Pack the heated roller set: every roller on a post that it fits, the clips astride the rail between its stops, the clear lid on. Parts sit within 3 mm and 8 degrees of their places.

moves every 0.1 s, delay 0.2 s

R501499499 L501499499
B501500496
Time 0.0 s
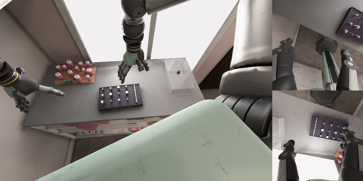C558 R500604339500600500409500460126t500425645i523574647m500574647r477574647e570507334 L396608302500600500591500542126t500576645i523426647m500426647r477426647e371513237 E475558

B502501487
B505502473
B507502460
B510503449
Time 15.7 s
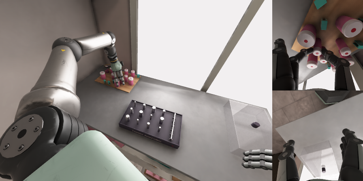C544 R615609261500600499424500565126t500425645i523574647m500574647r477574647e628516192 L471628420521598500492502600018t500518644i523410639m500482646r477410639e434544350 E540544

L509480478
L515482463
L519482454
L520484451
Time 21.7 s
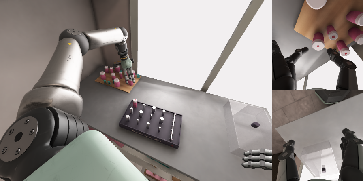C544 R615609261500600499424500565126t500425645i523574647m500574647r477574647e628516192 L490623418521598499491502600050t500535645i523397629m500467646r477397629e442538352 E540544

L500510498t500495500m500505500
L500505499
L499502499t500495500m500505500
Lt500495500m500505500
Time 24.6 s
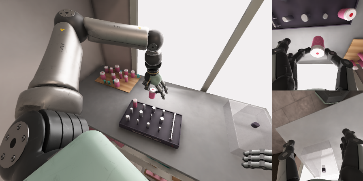C543 R615609261500600499424500565126t500425645i523574647m500574647r477574647e628516192 L526609363510598515412501547033t500526644i523422645m500476646r477422645e448522349 E540544

L501498462500487500500e518482493
L500504473499492499500e512491496
L499504486e508498498
Le503501500
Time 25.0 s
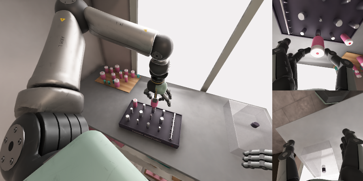C543 R615609261500600499424500565126t500425645i523574647m500574647r477574647e628516192 L527608344507598519404502527033t500526644i523422645m500476646r477422645e455513345 E540544

L499500500500500500500
hold
L500499499
hold
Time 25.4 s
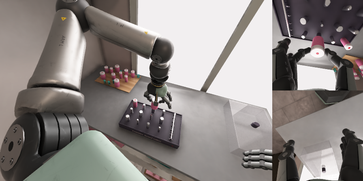C543 R615609261500600499424500565126t500425645i523574647m500574647r477574647e628516192 L527609343507598519403502526033t500526644i523422645m500476646r477422645e456513345 E540544

L499500500
L499502500501500499500
L499502500
L498502500501500500500
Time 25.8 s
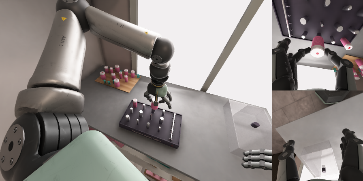C543 R615609261500600499424500565126t500425645i523574647m500574647r477574647e628516192 L527609344507598519403502526033t500526644i523422645m500476646r477422645e455513345 E540544

L498504500501500500500
L499507500
L499511500
L499515499
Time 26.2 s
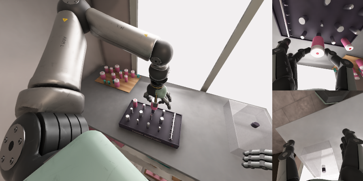C543 R615609261500600500424500565126t500425645i523574647m500574647r477574647e628516192 L527611344507598520403502526033t500526644i523422645m500476646r477422645e456514346 E540544

L499518499
L500518499
L500514499
L499510499t500484495m500524491
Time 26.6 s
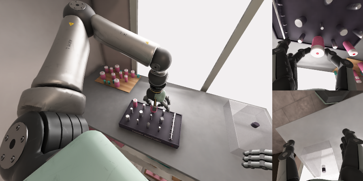C543 R615609261500600499424500565126t500425645i523574647m500574647r477574647e628516192 L527619344507598520403502526033t500526644i523422645m500476646r477422645e458518348 E540544

L499505499t500494499m500509498
L499503499t500501500m500500501
Lm500499500
Lt500501500
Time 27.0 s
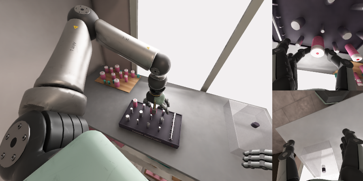C543 R615609261500600499424500565126t500425645i523574647m500574647r477574647e628516192 L527622344507598520403502526035t500527645i523422645m500475647r477422645e459520349 E540544

Lm500500499
Lt500503500m500498500
Lt500506500i500492496m500495500r500492496
Lt500507500i500487493m500494500r500487493
L499499500t500504500i500486492m500496500r500486492
Li500487491r500487491
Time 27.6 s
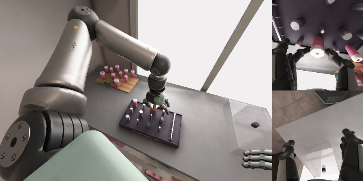C543 R615609261500600499424500565126t500425645i523574647m500574647r477574647e628516192 L527622344507598520403502526042t500531645i523419643m500471646r477419643e459520349 E540544

L499500500i500489492r500489492
Li500492494r500492494
hold
Li500496497r500496497
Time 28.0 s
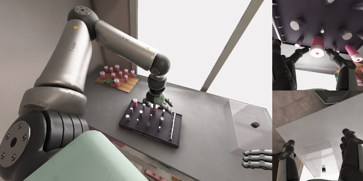C543 R615609261500600499424500565126t500425645i523574647m500574647r477574647e628516192 L527622344507598520403502526048t500534645i523403633m500468646r477403633e459520349 E540544

L499494499
L499487499i500497498r500497498e498491496
L498483510
L496484529
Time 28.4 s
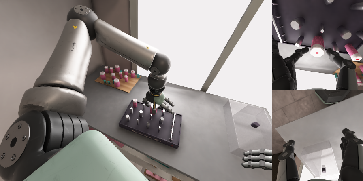C543 R615609261500600499424500565126t500425645i523574647m500574647r477574647e628516192 L527621344508598520403502526048t500534645i523398630m500468646r477398630e458520349 E540544

L493490544t500497500m500503500
L491497552t500495500m500505500
L489501553e488507502
L487502553t500495500m500504500e491507502
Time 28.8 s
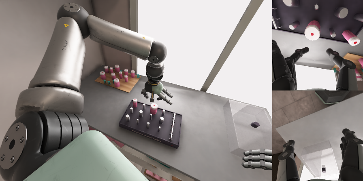C543 R615609261500600500424500565126t500425645i523574647m500574647r477574647e628516192 L525615358508598520403502526046t500533645i523397629m500469646r477397629e452519348 E540544

L485501552t500495499i500501501m500507498r500501501e490512503
L481503550t500499500i500501500m500501500r500501500e490516504
R499499499 L477503549t500498500m500503500e491514503
L473502547t500500501i500499499m500498501r500499499
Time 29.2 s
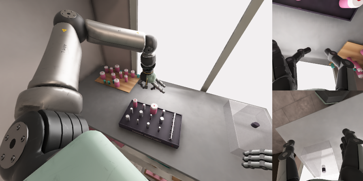C543 R615609261500600499424500565126t500425645i523574647m500574647r477574647e628516192 L518617384507598519403502526034t500528644i523398630m500476645r477398630e445525349 E540544

L470501545
L468502542i500498498r500498498e492515503
L463503540i500496497r500497497e491513502
L461502538r500497497e493509501
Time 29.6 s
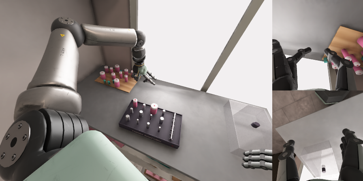C543 R615609261500600499424500565126t500425645i523574647m500574647r477574647e628516192 L507618401508598519403503526035t500528645i523400631m500475646r477400631e442528349 E540544

L461501536r500497497e493512501
L460502534i500499499
L463502529
L471500521r500497498
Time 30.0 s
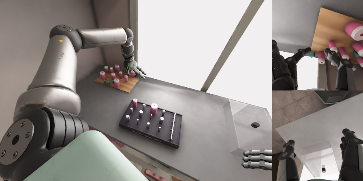C544 R615609261500600499424500565126t500425645i523574647m500574647r477574647e628516192 L488620420508598519403503526035t500528645i523397629m500474646r477401632e437535350 E540544

L482500512
L493499504r500496496
L499498500
hold
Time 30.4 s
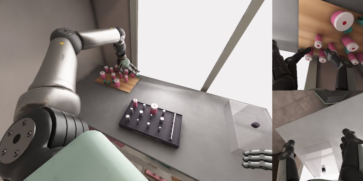C544 R615609261500600499424500565126t500425645i523574647m500574647r477574647e629516192 L480621426508598519403503526035t500528645i523398629m500474646r477399631e437536350 E540544

Lr500499499
hold
hold
L501498498
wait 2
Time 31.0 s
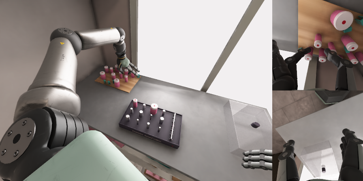C544 R615609261500600499424500565126t500425645i523574647m500574647r477574647e628516192 L480620426508598520403503526035t500528645i523398629m500474646r477397629e437536350 E540544

hold
L500505498
L499511497
L499514498
L499514498t500497499m500501500e502513503
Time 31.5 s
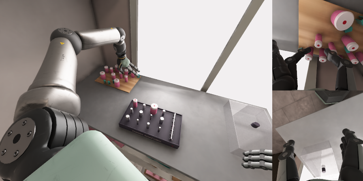C543 R615609261500600499424500565126t500425645i523574647m500574647r477574647e628516192 L480622426508598520403502526035t500528645i523398629m500474646r477397629e436537350 E540544

L500511499t500494499m500504500e502510502
L500506499
L501501498t500495500m500504500
Lt500496500m500504500
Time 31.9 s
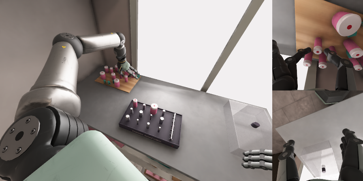C544 R615609261500600499424500565126t500425645i523574647m500574647r477574647e628516192 L480628426508598520403502526031t500525645i523398629m500476646r477397629e436540350 E540544

Lt500496500m500504500
Lt500496500m500504500
Lt500496500m500504500
Lt500497499m500506498r500501501
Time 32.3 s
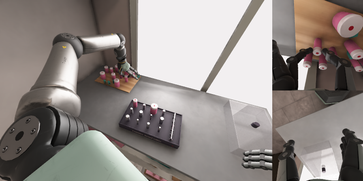C544 R615609261500600499424500565126t500425645i523574647m500574647r477574647e628516192 L480628426508598520403502526022t500520645i523398629m500480647r477397629e436540350 E540544

Lt500489496i500505504m500518493r500504504
L500499499t500482492i500506505m500529486r500506505
Lt500480491i500506505m500530485r500506505
Lt500479491i500506505m500530485r500506505
Lt500480491i500506505r500506505
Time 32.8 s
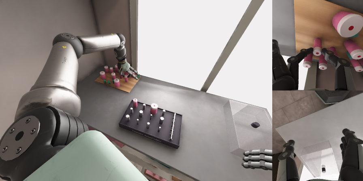C544 R615609261500600499424500565126t500425645i523574647m500574647r477574647e628516192 L480628426508598520403503526018t500519644i523402633m500483646r477401632e436540350 E540544

Li500507505r500507505
Li500507505r500507505
L500497498
L501490498i500505503r500505503
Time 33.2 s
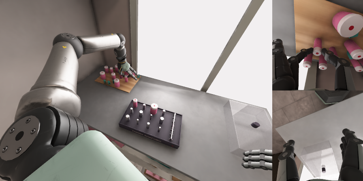C544 R615609261500600499424500565126t500425645i523574647m500574647r477574647e628516192 L480628426508598520403502526018t500518644i523407637m500482646r477407637e436540350 E540544

L506483496
L521482487
L536484478i500502501r500503501
L545486473
